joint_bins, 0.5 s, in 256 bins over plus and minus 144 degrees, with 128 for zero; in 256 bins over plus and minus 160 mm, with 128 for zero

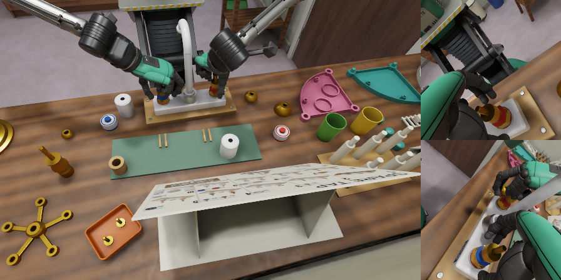R joints 106 47 -115 112 113 -40 -44, 410 -48 845, 0 0 -100, -5 100 0, 47, tips 11 16 124, 25 78 125, 6 78 125, -10 41 59, -22 40 54. L joints 94 32 -100 89 118 -97 -122, 407 104 846, 0 -1 -100, 100 4 0, 56, tips 17 -8 124, 24 -80 125, 6 -80 125, -10 -41 64, -21 -39 60. Torso joints 224. Base. Camera 887 -40 1335, -52 15 -84, 22 98 5

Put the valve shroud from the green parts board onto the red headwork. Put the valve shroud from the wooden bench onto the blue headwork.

134 132 131 131 131 123 131 159 128 127 128 128 131 128 128 131 128 128 128 131 128 128 130 133 129 131 126 133 124 132 160 128 131 128 128 124 128 128 124 128 128 129 129 128 128 128 128 128 128 128
